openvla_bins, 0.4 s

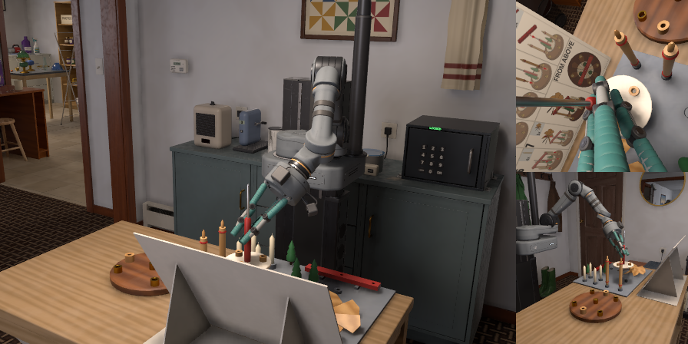R -39 152 1253, -65 74 -19, -52 -25 82, 23. Base. Camera 675, 2 -96 -27

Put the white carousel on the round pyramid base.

101 62 126 129 99 119 24 128 128 128
